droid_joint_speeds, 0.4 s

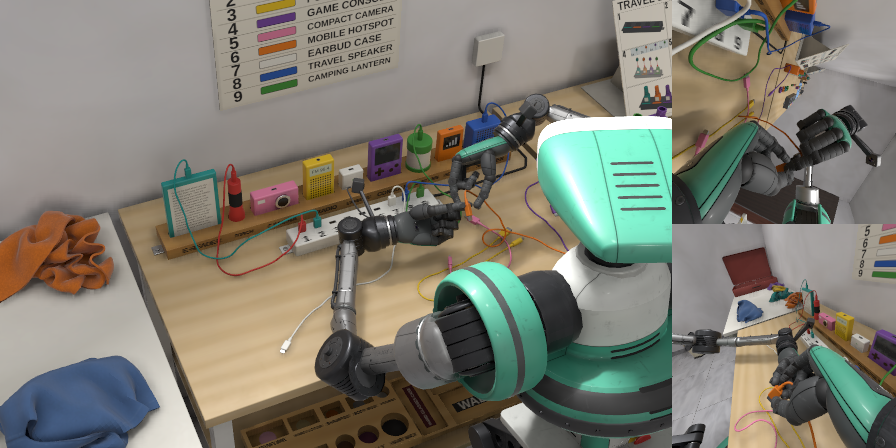R joints 81 44 -69 92 126 -65 -2, 470 -21 160, -60 43 -67, 58 82 1, 12, tips 15 28 124, 15 66 125, 6 43 74, -10 40 66, -21 39 60. L joints 46 26 -42 76 138 -77 55, 472 -10 150, -52 -62 59, -25 77 59, 4, tips 11 -33 125, 16 -59 126, 6 -45 62, -10 -43 56, -22 -42 51. Torso joints 199. Base. Camera -653 768 1324, 67 -31 -67, -41 -91 1

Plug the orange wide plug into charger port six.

[0.00, 0.00, 0.00, 0.00, 0.00, 0.00, 0.00, 0.88, 0.000, 0.000, 0.000, 0.001, -0.001, 0.002, 0.001, -0.001, 0.003, 0.000, 0.000, 0.000, 0.000, 0.000, 0.000, 0.00, 0.00, 0.00, 0.00, 0.00, 0.00, 0.00, 1.00, 0.000, 0.000, 0.000, 0.000, 0.000, 0.000, 0.000, 0.000, 0.000, 0.000, 0.000, 0.000, 0.000, 0.000, 0.000, 0.000, 0.000, 0.000, 0.000]
